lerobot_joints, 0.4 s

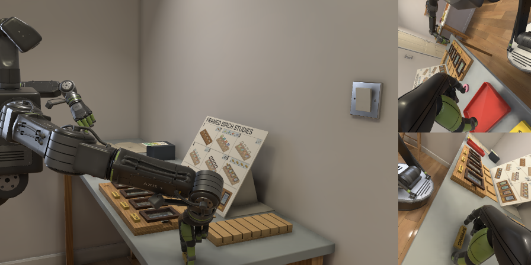R joints 77 78 -92 52 134 -87 -109, 378 -564 17, 0 1 -100, 23 97 1, 42, tips 15 7 124, 15 86 125, 6 43 74, -10 40 66, -21 39 59. L joints 70 106 -64 125 132 -63 -90, 316 335 165, 42 -4 -91, 9 100 0, 38, tips 15 -11 125, 15 -82 125, 6 -44 74, -10 -41 66, -21 -39 60. Torso joints 342. Base. Camera -1 -1382 461, 43 89 -16, 90 -44 3
{"right_j1.pos": 76.6, "right_j2.pos": 78.2, "right_j3.pos": -92.3, "right_j4.pos": 52.3, "right_j5.pos": 134.0, "right_j6.pos": -87.0, "right_j7.pos": -108.6, "right_grip.pos": 44, "right_thumb_x.pos": 15.1, "right_thumb_y.pos": 7.2, "right_thumb_z.pos": 124.2, "right_index_x.pos": 15.4, "right_index_y.pos": 85.9, "right_index_z.pos": 125.4, "right_middle_x.pos": 6.3, "right_middle_y.pos": 43.4, "right_middle_z.pos": 74.2, "right_ring_x.pos": -10.2, "right_ring_y.pos": 40.4, "right_ring_z.pos": 65.8, "right_little_x.pos": -21.4, "right_little_y.pos": 39.0, "right_little_z.pos": 59.3, "left_j1.pos": 70.3, "left_j2.pos": 106.2, "left_j3.pos": -64.1, "left_j4.pos": 125.3, "left_j5.pos": 131.8, "left_j6.pos": -63.1, "left_j7.pos": -90.3, "left_grip.pos": 39, "left_thumb_x.pos": 15.3, "left_thumb_y.pos": -10.6, "left_thumb_z.pos": 124.5, "left_index_x.pos": 15.1, "left_index_y.pos": -82.4, "left_index_z.pos": 125.3, "left_middle_x.pos": 6.3, "left_middle_y.pos": -43.9, "left_middle_z.pos": 74.4, "left_ring_x.pos": -9.7, "left_ring_y.pos": -40.6, "left_ring_z.pos": 66.3, "left_little_x.pos": -21.4, "left_little_y.pos": -39.2, "left_little_z.pos": 59.8, "t1.pos": 341.8, "forward.pos": 0.0, "left.pos": 0.0, "turn_left.pos": 0.0}

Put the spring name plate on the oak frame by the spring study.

{"right_j1.pos": 76.2, "right_j2.pos": 78.0, "right_j3.pos": -92.3, "right_j4.pos": 52.1, "right_j5.pos": 134.2, "right_j6.pos": -86.7, "right_j7.pos": -109.0, "right_grip.pos": 35, "right_thumb_x.pos": 15.2, "right_thumb_y.pos": 12.7, "right_thumb_z.pos": 124.2, "right_index_x.pos": 15.4, "right_index_y.pos": 81.9, "right_index_z.pos": 125.4, "right_middle_x.pos": 6.3, "right_middle_y.pos": 43.4, "right_middle_z.pos": 74.5, "right_ring_x.pos": -10.3, "right_ring_y.pos": 40.3, "right_ring_z.pos": 66.2, "right_little_x.pos": -20.6, "right_little_y.pos": 39.1, "right_little_z.pos": 59.7, "left_j1.pos": 70.3, "left_j2.pos": 106.2, "left_j3.pos": -64.1, "left_j4.pos": 125.3, "left_j5.pos": 131.8, "left_j6.pos": -63.1, "left_j7.pos": -90.3, "left_grip.pos": 39, "left_thumb_x.pos": 15.3, "left_thumb_y.pos": -10.8, "left_thumb_z.pos": 124.4, "left_index_x.pos": 15.1, "left_index_y.pos": -82.6, "left_index_z.pos": 125.3, "left_middle_x.pos": 6.3, "left_middle_y.pos": -43.9, "left_middle_z.pos": 74.5, "left_ring_x.pos": -9.7, "left_ring_y.pos": -40.6, "left_ring_z.pos": 66.3, "left_little_x.pos": -21.1, "left_little_y.pos": -39.3, "left_little_z.pos": 59.7, "t1.pos": 341.8, "forward.pos": 0.0, "left.pos": 0.1, "turn_left.pos": 0.0}
